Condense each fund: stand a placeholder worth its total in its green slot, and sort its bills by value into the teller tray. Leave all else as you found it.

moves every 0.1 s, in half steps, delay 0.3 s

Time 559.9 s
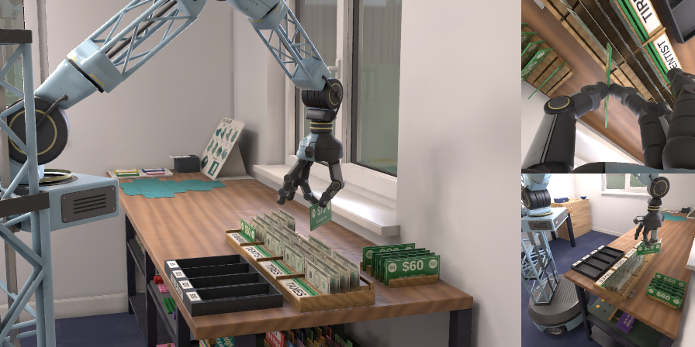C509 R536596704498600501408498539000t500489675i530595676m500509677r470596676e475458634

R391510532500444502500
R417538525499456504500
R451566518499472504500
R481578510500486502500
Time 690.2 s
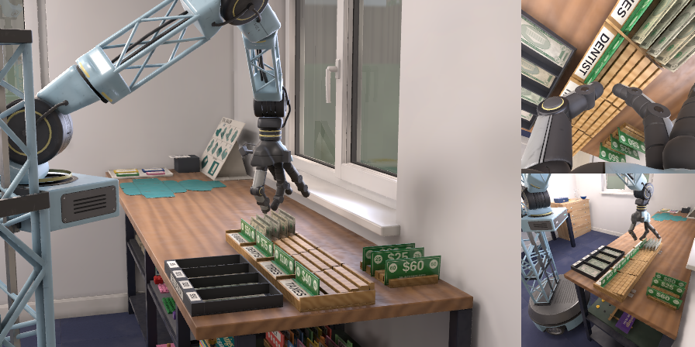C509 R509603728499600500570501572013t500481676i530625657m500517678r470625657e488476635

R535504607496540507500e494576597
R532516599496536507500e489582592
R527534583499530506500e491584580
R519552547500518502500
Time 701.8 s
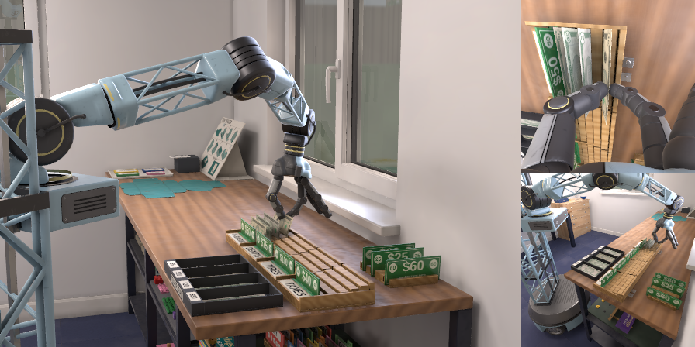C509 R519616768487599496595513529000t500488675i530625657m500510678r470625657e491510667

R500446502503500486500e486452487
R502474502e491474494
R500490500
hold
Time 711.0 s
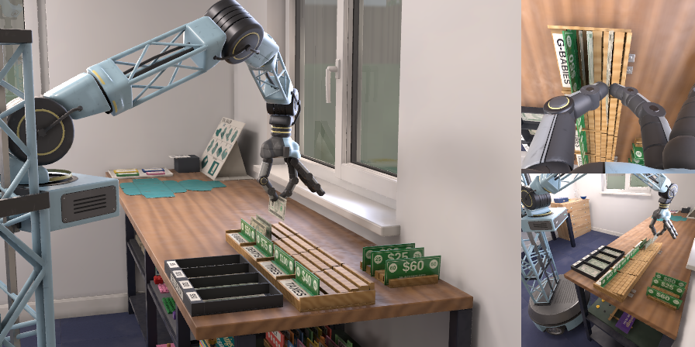C509 R514602766498600500596502528000t500488675i530625657m500510678r470625657e482487665

hold
hold
hold
hold
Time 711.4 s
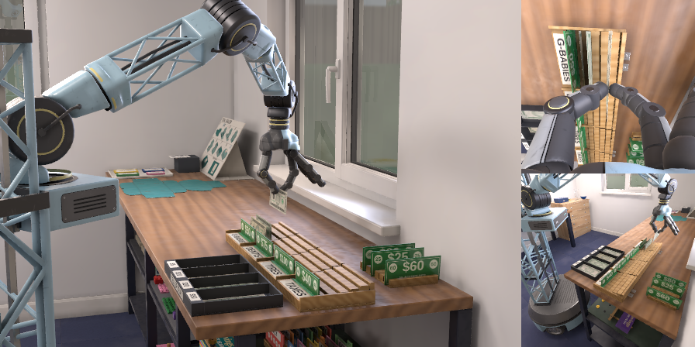C509 R514600766500600500596500528000t500488675i530625657m500510678r470625657e482486665

R487500477503486497500
R471500453503472495500
R456494429507458495500
R446496415509446496500e505440409
R441498404509442496500e507444399
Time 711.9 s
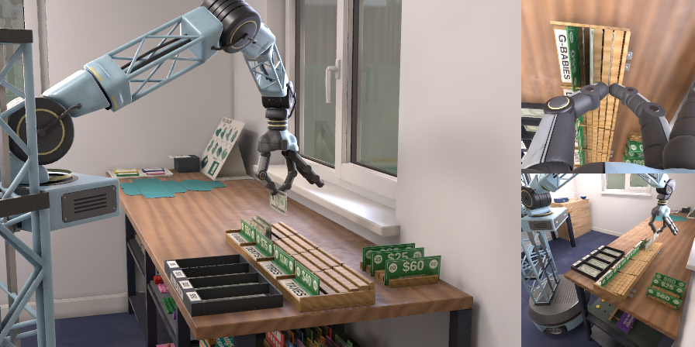C509 R512600763501600501594499535000t500488675i530625657m500510678r470625657e482484663

R439498401509440496500e505452397
R441498404509440498500e505460397
R441500402510440500500e506470393
R443500400510440502500e509480389
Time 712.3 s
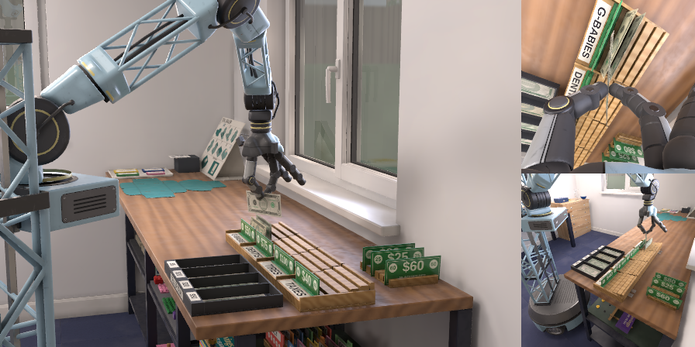C509 R499600742504600509569491572000t500488675i530625657m500510678r470625657e482468640

R443500402510440502500
R445498404510440502500e496480403
R444500406509440504500e485474417
R446502409507442506500e496494413
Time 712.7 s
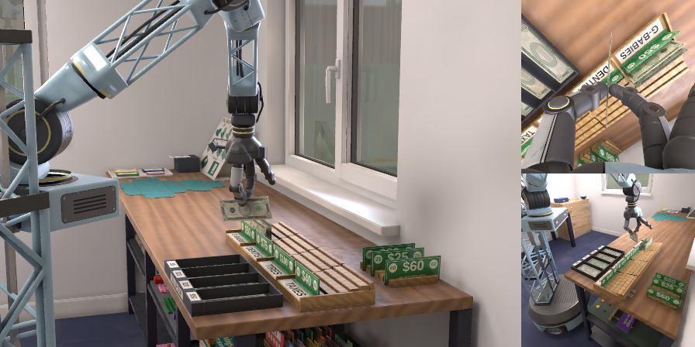C509 R486600722499599517531484594000t500488675i530625657m500510677r470625657e482462618

R449508412507444506500
R456530427507452508500
R462556449507460508500
R474578480505476505500
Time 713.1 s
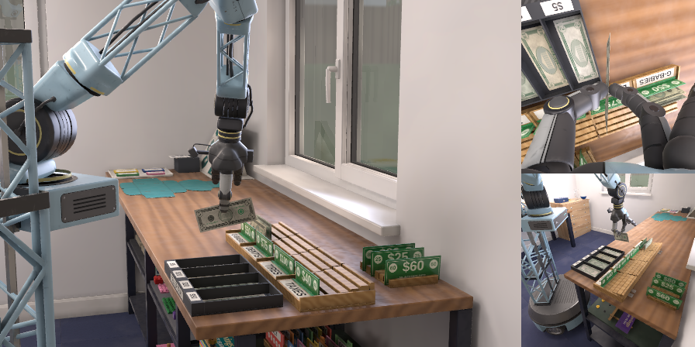C509 R473601702488597520490478597000t500488675i530625657m500510677r470625657e480460599

R485584503e542554531
R492574517503500503500e537550538
R494560519507500504500
R498544508512500502500
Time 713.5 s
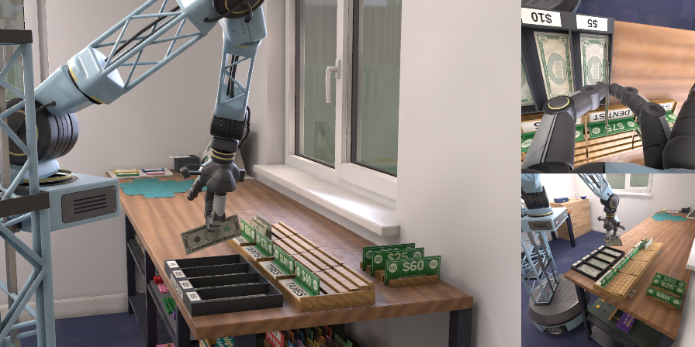C509 R467615696481596521472474592000t500488675i530625657m500510677r470625657e489472596

R503534495516500503500
R508526479516500503500
R511518468513500505500
R507510477510500502500
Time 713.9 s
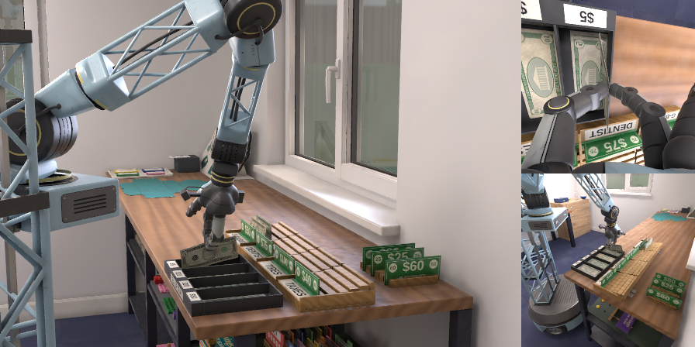C509 R466625699479594527472468591000t500488675i530625657m500510677r470625657e493478599

hold
R500500500
hold
hold
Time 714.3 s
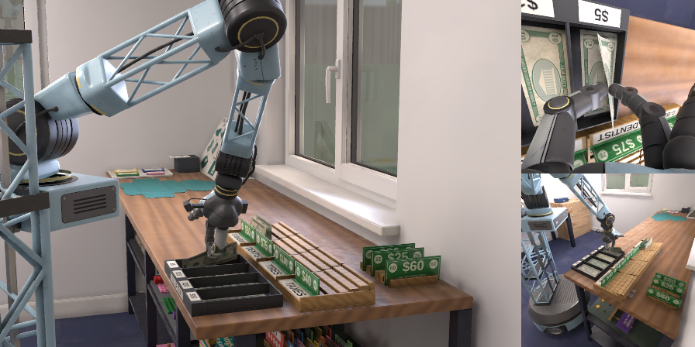C509 R468628694477591535473459587000t500488675i530625657m500510677r470625657e496485588

R500500500
Rt500495501m500504501
Rt500491501m500508501
R501490496m500508501
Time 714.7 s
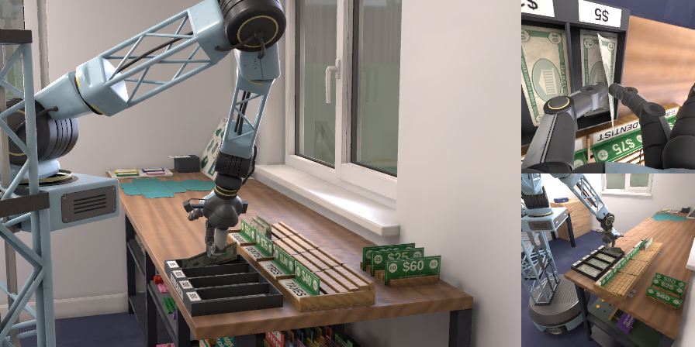C509 R468628694477591535473459587000t500488675i530625657m500510677r470625657e495485588

R505466487498502500500t500495500m500504500
R508436479495506495500t500499500e467454462
R512410482489512485500e449426473
R519406498482522480500e445418499
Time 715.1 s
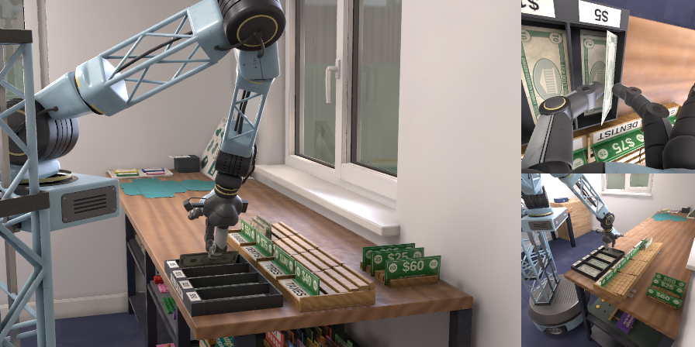C509 R468627693477591535473460587013t500481676i530625657m500517678r470625657e495484587

R526432532481534484500e458426554
R531462564482544490500e472440602
R532480580483548494500e480456623
R532490582484548499500e489478618
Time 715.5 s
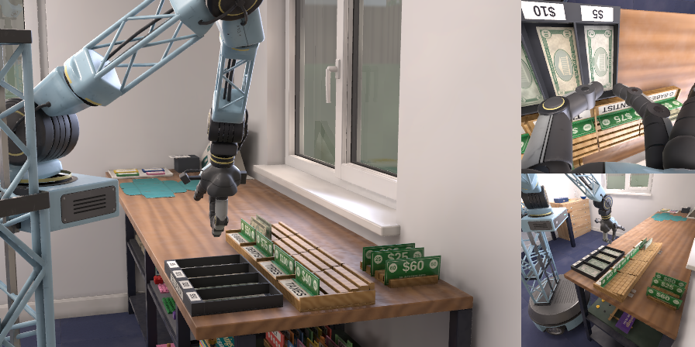C509 R472609691491596528481471594014t500481676i530625657m500517678r470625657e486470583

R534496583485548501500e499498612
R537502587485550503500e504514607
R539502596485556503500e507526610
R541502605485560505500e509538612
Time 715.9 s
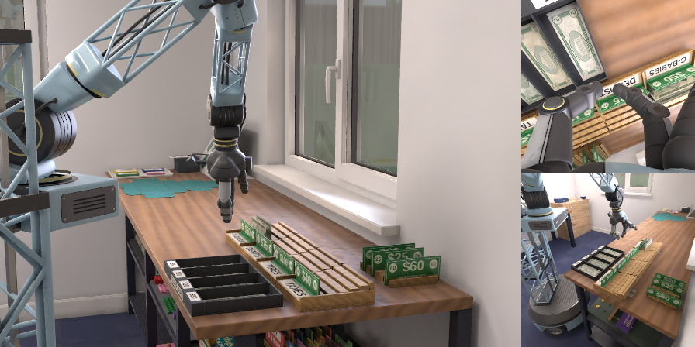C509 R480605707502599517515483597014t500481676i530625657m500517678r470625657e482461605

R546502612484562507500e511548615
R549504615486564509500e509560612
R550504613487564512500e509566604
R547504608489564512500e506572597
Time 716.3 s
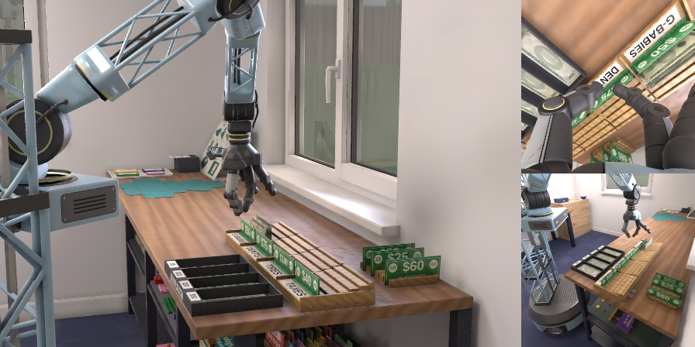C509 R489606728502600504554495584014t500481676i530624657m500517678r470625657e484467629

R544510599491560512500
R543528589494552511500
R533544566498538508500
R518558532e510556531
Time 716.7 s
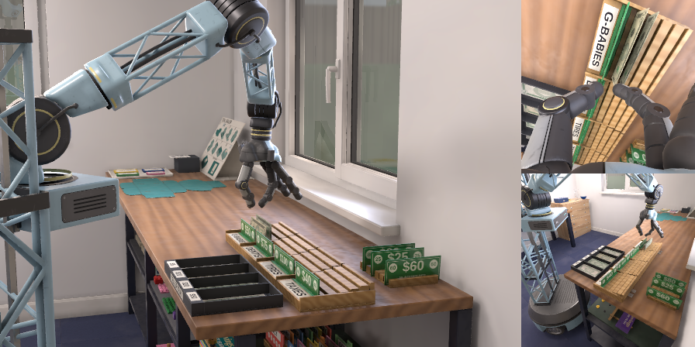C509 R500607754491599495589510544014t500481676i530625657m500517678r470625657e487486656

R512554509502504500500
R516540501
R516530503
R510526502
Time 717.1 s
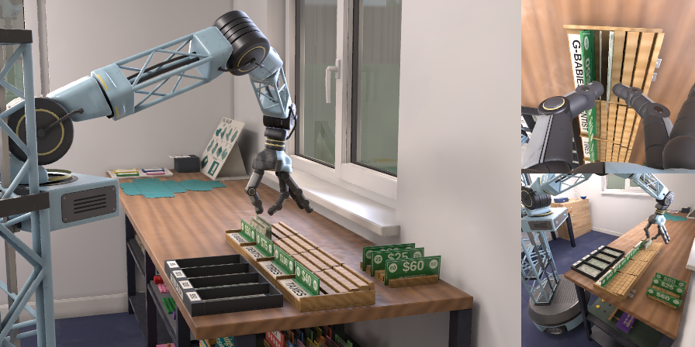C509 R505617763486599496595515528014t500481676i530625657m500517678r470625657e488499666

R504520501
hold
hold
R500500498
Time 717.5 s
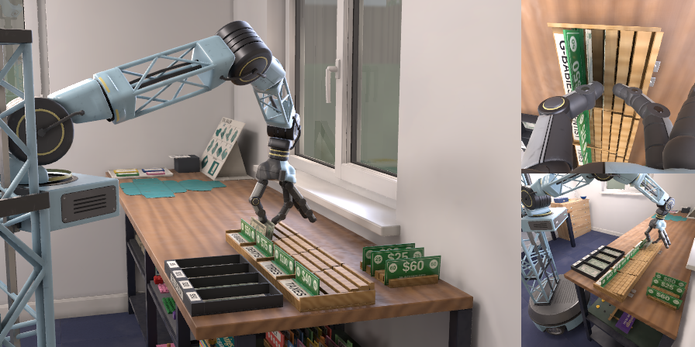C509 R507622764486599496595515528014t500481676i530625657m500517678r470625657e489503667

hold
R500500500
Rt500507499m500496500
hold
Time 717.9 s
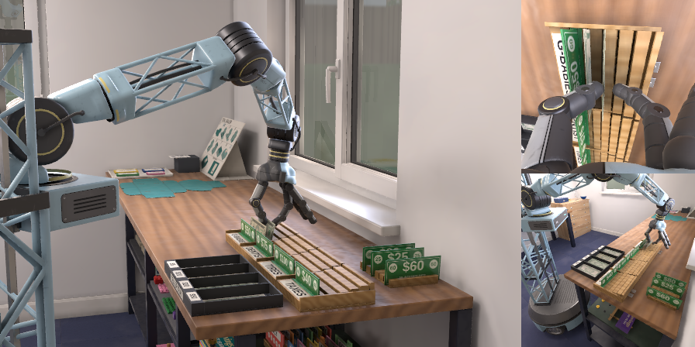C509 R508623764486599496595514528014t500481676i530625657m500517678r470625657e489503667

hold
Rt500505499m500495499
Rm500495499
Rm500495499
hold
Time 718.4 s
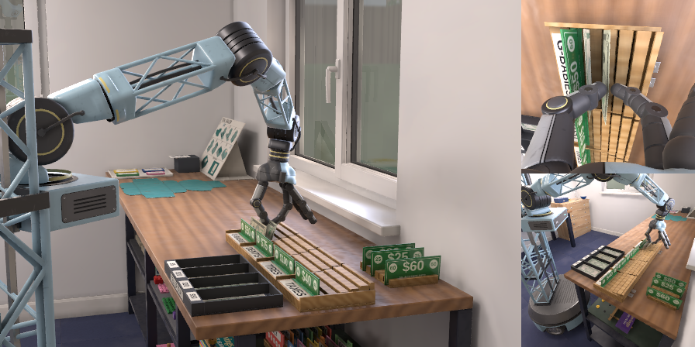C509 R507623764486599496595514528004t500486675i530625657m500514678r470625657e489503667

hold
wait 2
R500474500500500498500
R500446502501500496500e492466490
R502418502502500488500e483440484
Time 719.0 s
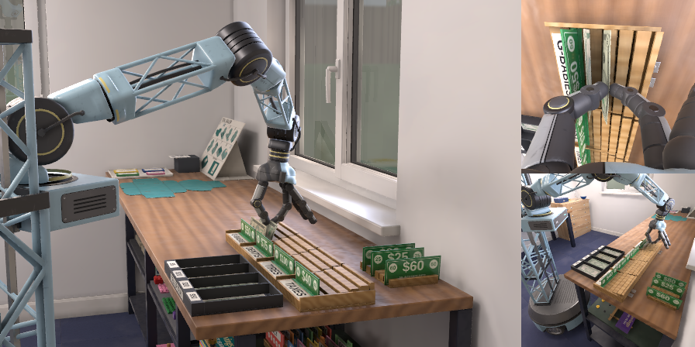C509 R507623764486599496595514528000t500488675i530625657m500510678r470625657e489503667

R502408502504500482500e473422482
R499414504506500483500
R499438504504500489500
R502470502501500494500
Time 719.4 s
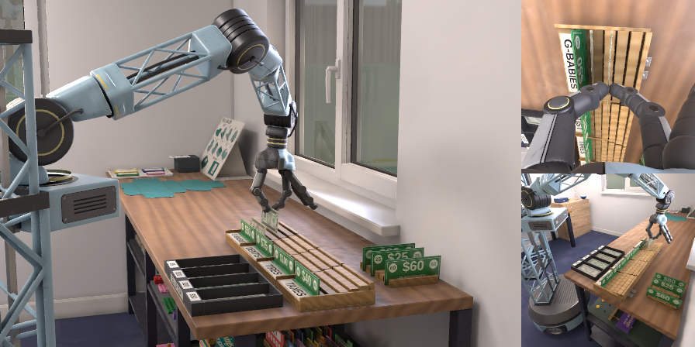C509 R508611764492600498596508528000t500488675i530625657m500510678r470625657e487496665

hold
hold
hold
R492500470502488498500
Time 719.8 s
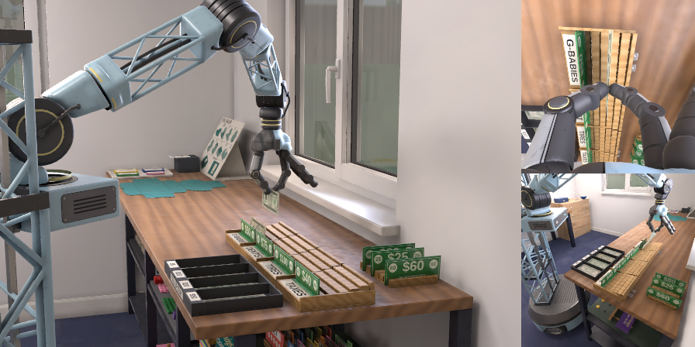C509 R508599765500600500596500528000t500488675i530625657m500510678r470625657e482484663

R485498437503474497500
R480496402505464495500e513448409
R475498384507456495500
R474500374509450498500
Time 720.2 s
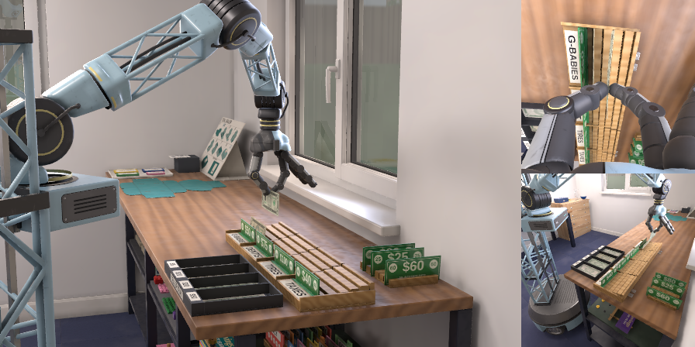C509 R507600761501600501594499534000t500488675i530625657m500510678r470625657e482482661

R472498373507450497500
R471500375507450497500e479438397
R471500375506450499500e456426417
R473498378506452501500e447426432
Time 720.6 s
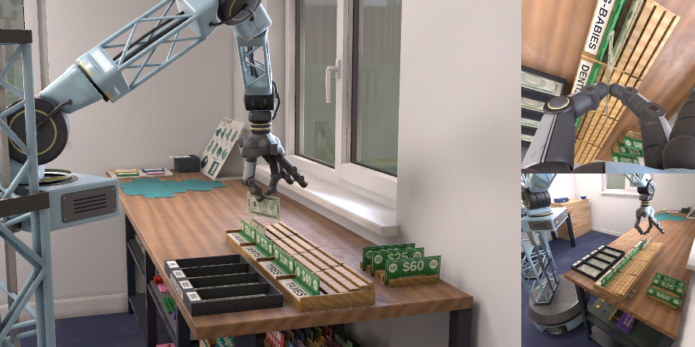C509 R501600733504600508575492566000t500488675i530625657m500510678r470625657e483467633

R476500382506454501500e448436436
R477502387508456502500e454450435
R478500391508458502500e461460433
R480500393506458501500e467470432
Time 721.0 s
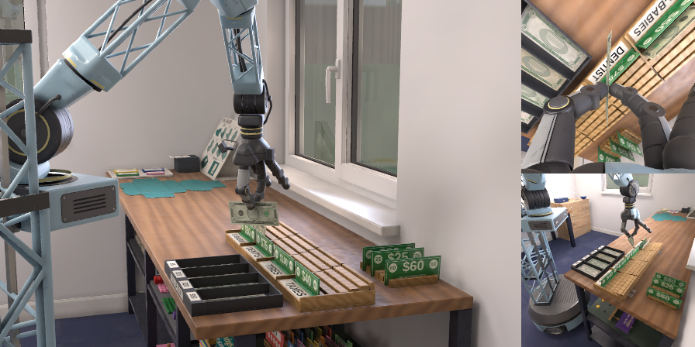C509 R494600707501599514546487588000t500488675i530625657m500510678r470625657e472451618

R481500398505460503500e474478431
R482500400505460503500e476484431
R482502400505460503500e478488432
R480504400505460505500e479490436
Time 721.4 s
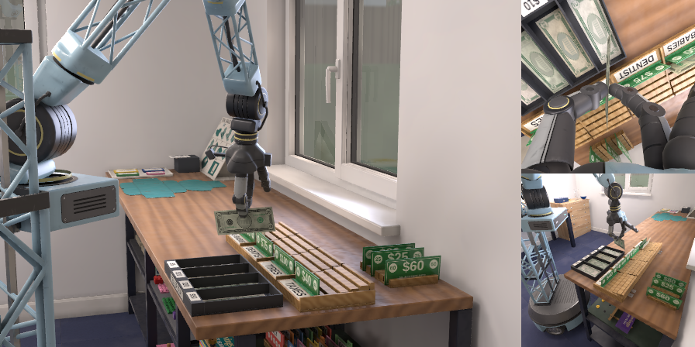C509 R489600685495598519517482597000t500488675i530625657m500510678r470625657e464444603

R480506402503460505500e480492441
R480524410503462505500e502512441
R482550423505466503500e529536441
R487574456505476503500
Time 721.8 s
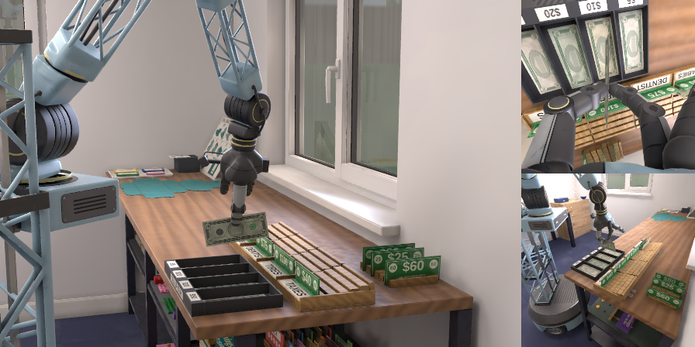C509 R484600666488597521492478597000t500488675i530625657m500510678r470625657e459441592

R491584494
R492578517503498503500
R493564521507500504500
R498548508512502502500
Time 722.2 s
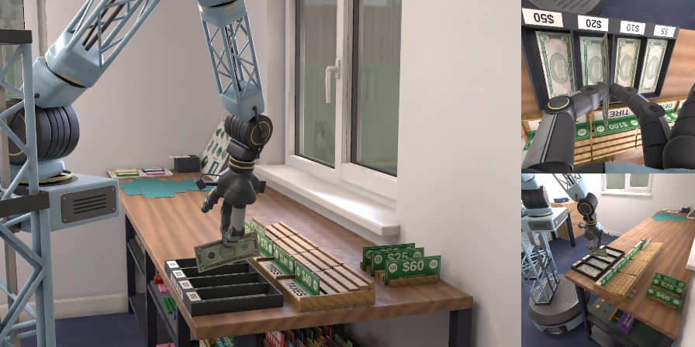C509 R480612653481596522472474592000t500488675i530624657m500510678r470625657e464448581

R503536497514502503500
R506526481514500503500
R509518467514500503500
R507510475510500502500
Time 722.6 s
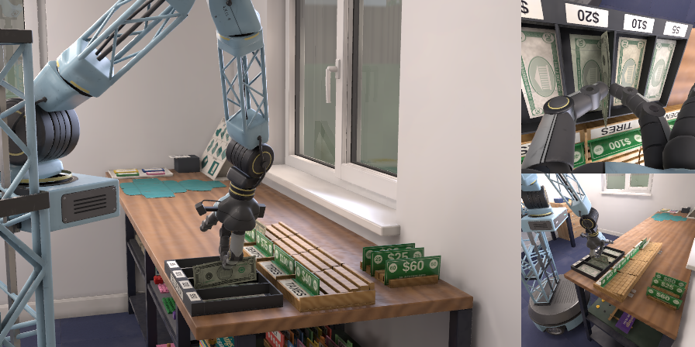C509 R480625656479594528473467591000t500488675i530625657m500510678r470625657e477460581

hold
R502500500502500500500
hold
hold
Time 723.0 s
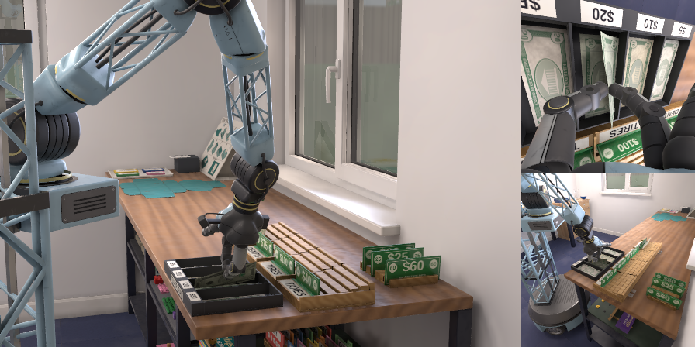C509 R481628651477591535474459588000t500488675i530625657m500510678r470625657e479470565

hold
Rt500497501m500502501
R500496498t500493501m500506501
R502474488498500498500t500491501m500508500
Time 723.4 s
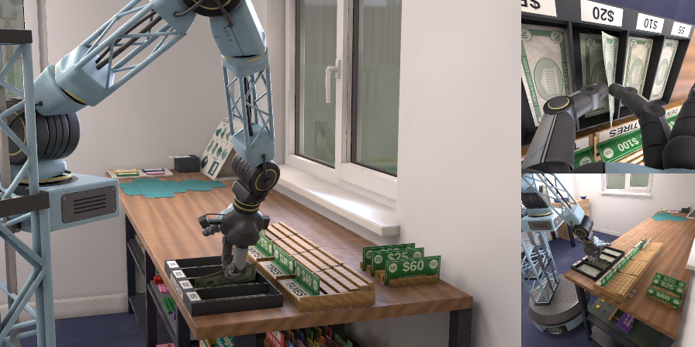C509 R481628652477591536474459587000t500488675i530625657m500510678r470625657e479470565

R506446481497502495500t500494500m500506500
R505424485492508490500m500502500e432424502
R507416495487514483500e420408522
R508422510485518483500t500501500e424410541
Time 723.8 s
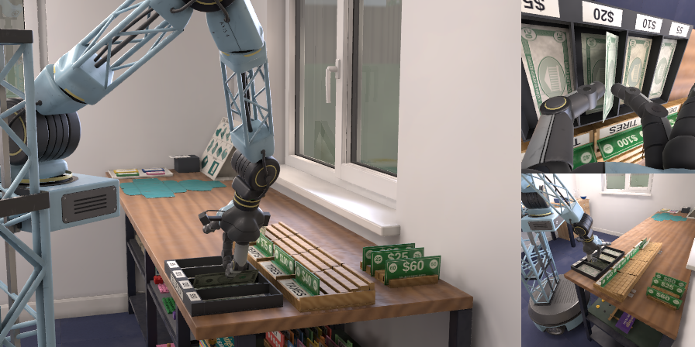C509 R481625650478591535473460588011t500482676i530625657m500516678r470625657e477468564

R509448537486522489500e457436567
R510474561489526494500e487460589
R511486574489530496500e498470598
R507490575490530498500e502480597
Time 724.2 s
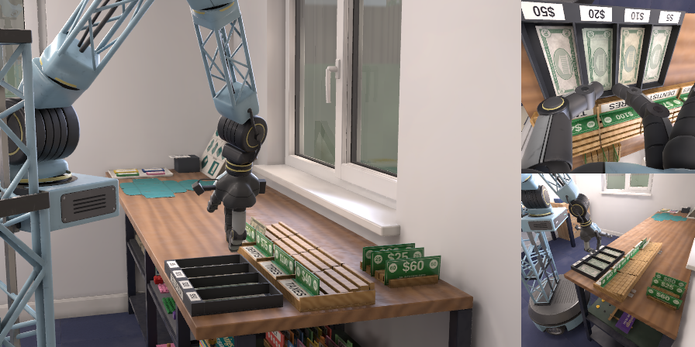C509 R483608650492596528480471594013t500481676i530625657m500517678r470625657e461450568

R506496577492530498500e510492590
R508502579492530500500e518502581
R509502584492530500500e523510576
R509502592491534502500e532522572
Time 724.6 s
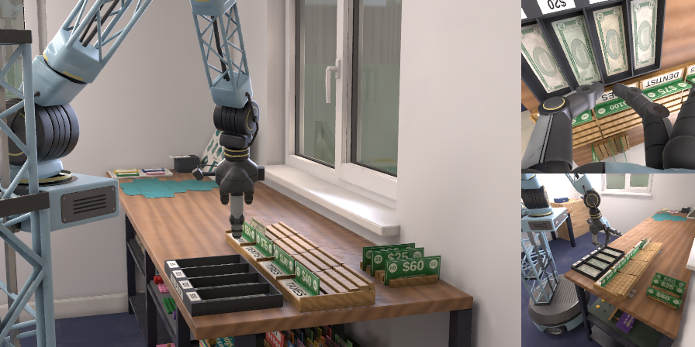C509 R486605667500598521503479598012t500481676i530625657m500517678r470625657e461443592

R510502600489538502500e541534566
R511502604489540502500e548544565
R513502605491540502500e537540575
R512502607491540504500e524534589
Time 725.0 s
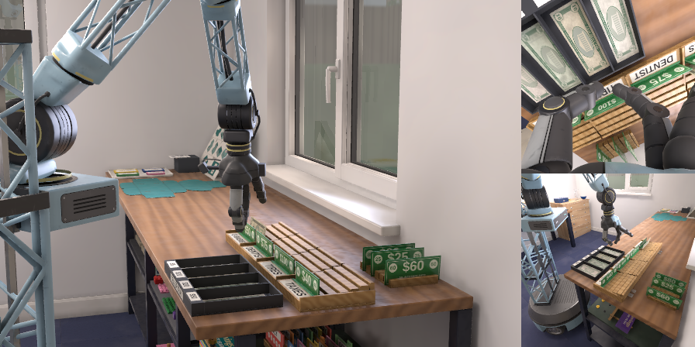C509 R488606684503599514524486596012t500481676i530625657m500517678r470625657e466445604

R512502615491542506500e520538600
R515502624489546506500e518546606
R516502628490548508500
R515504632490550508500
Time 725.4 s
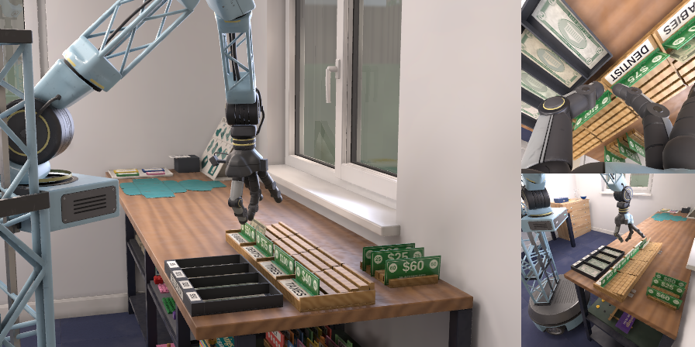C509 R492607709502600504556495583012t500481676i530624657m500517678r470625657e476457626

R517502632492550510500e513566605
R519504633494550511500e512574599
R519512625494548511500e509580594
R517522614496544509500e504582587
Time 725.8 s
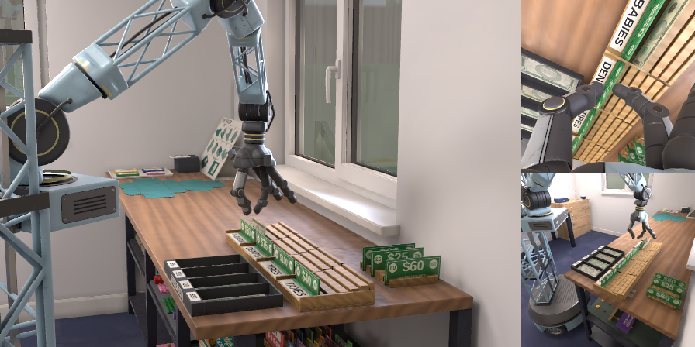C509 R496607738495600496582506557012t500481676i530625657m500517678r470625657e479470649

R513542576499528506500e505570562
R509560535502512502500e509554537
R509558508502504498500e511538517
R512544502
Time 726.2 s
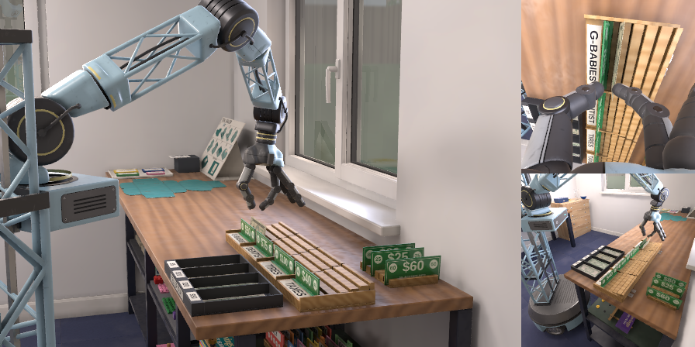C509 R499612761486599495594515530012t500481676i530625657m500517678r470625657e481487667

R512532502
R508526502
R502518498
hold
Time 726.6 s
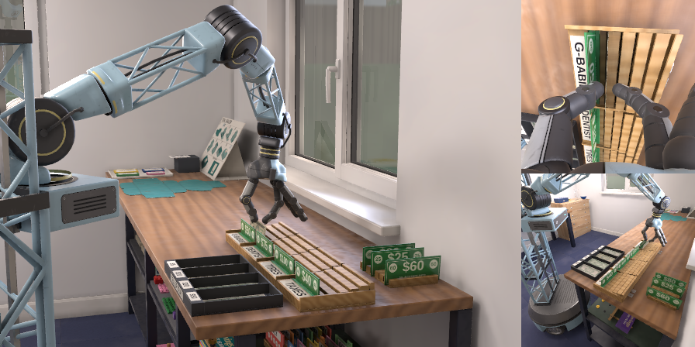C509 R501622762486599496595514528012t500481676i530625657m500517678r470625657e483494670

hold
hold
Rt500506499m500496499
hold
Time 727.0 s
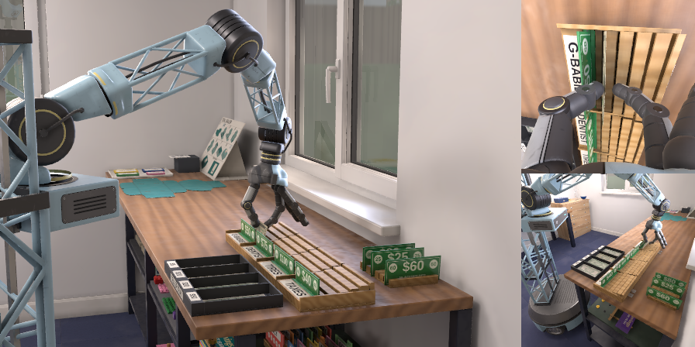C509 R502624762487599496595514528012t500481676i530625657m500517678r470625657e483496671

Rt500506499m500496499
Rt500505499m500496499
Rt500503500m500496500
Rm500496499
hold
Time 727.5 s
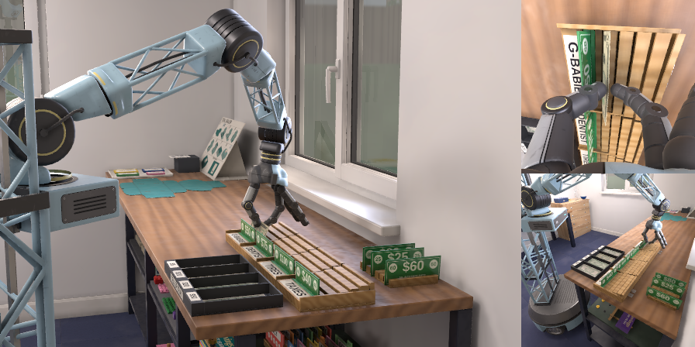C509 R502624762487599496595514528004t500486675i530625657m500513678r470625657e483495670

hold
hold
R500474502
R500444502501500496500
R502414502502500488500e477434483
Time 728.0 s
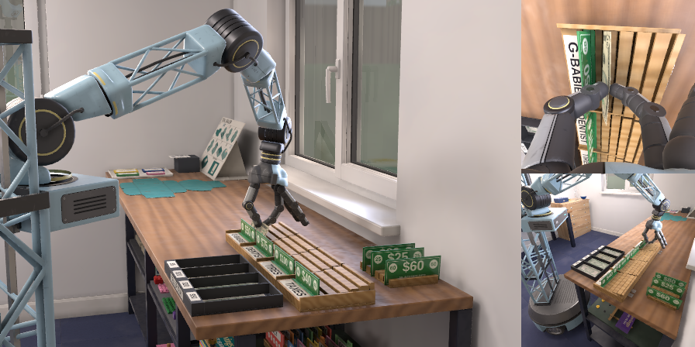C509 R502624762487599496595514528000t500488675i530625657m500511677r470625657e483495670

R502402502506500483500
R502414502505500485500
R500436502502500488500
R502468500
